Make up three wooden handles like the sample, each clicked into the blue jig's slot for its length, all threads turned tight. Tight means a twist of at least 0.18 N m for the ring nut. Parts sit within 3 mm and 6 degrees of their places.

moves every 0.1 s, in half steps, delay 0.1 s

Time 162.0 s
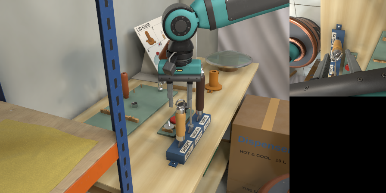C526 R518593424500600500400500499038

R502498501500354500500
R502498501500354500500
R503498499499354502500
R503498499499354502500
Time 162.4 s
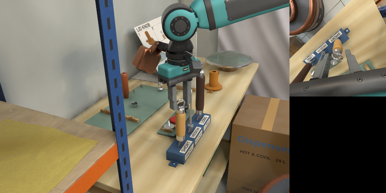C526 R518593424501600500429501429038

R504498499499378502500
R504498501499420502500
R502498501500460500500
R502496501
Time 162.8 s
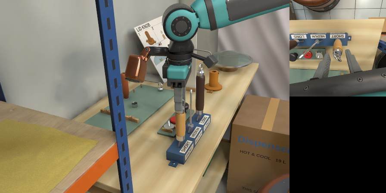C526 R519593424500600500475500403038

R502496501500496500462
hold
hold
hold
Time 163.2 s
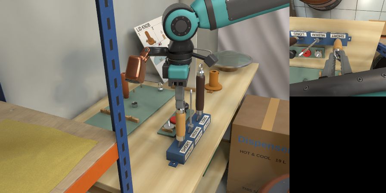C526 R518593425500600500477500403005

hold
R503498499
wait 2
R503498499500546500505
R503498499500590500500
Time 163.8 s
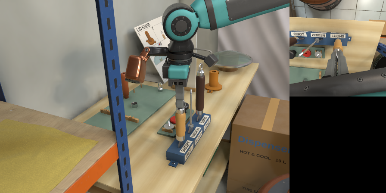C526 R518593425500600500476500403004

R503498499500630500500
R503498499500646500500
R503498499500654500500
R503498499500656500500
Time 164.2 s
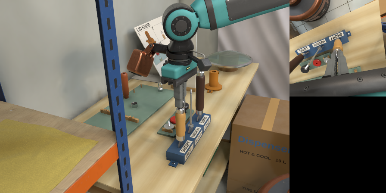C526 R518593425500600500423500436004

R503498499500656500500
R503498499500654500500
R501498498500646500500
R501498498500632500500
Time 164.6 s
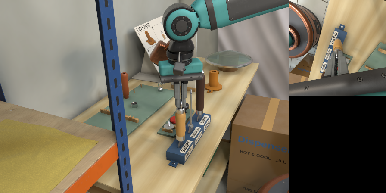C526 R519593425500600500400500503004

R501498498500614500500
R501498498500596500500
R501498498500568500505
R500498500500540500505
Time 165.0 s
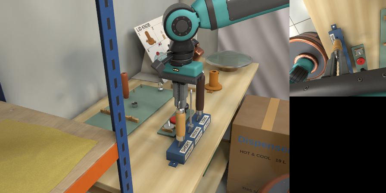C526 R519593425500600500421500561007

R500498500500520500505
R500498500500510500505
hold
hold
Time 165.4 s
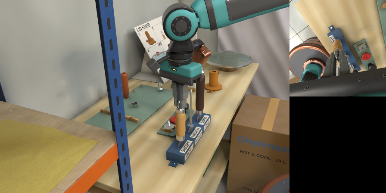C526 R519593424500600500432500573009

hold
hold
R502498501499502502527
hold
hold
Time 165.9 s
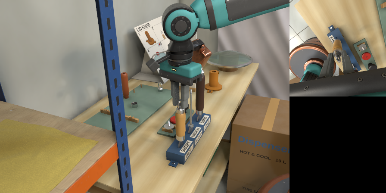C526 R518593425500600500432500574036

R503496499
R503482499
R502454501
R494438517504494499506
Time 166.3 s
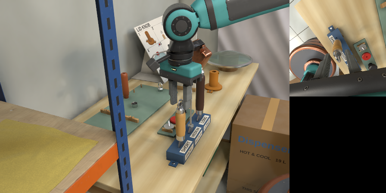C526 R518592424500600500433500574036

R482440549511482497500
R468458580516470495500
R456478601521462494500
R451488610523458495500
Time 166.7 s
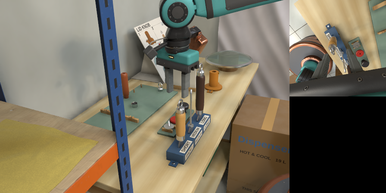C526 R516585430501600504428498569042

R452494615525456495500
R451496617527456496500
R451496619527456496500
R449498618527456496500
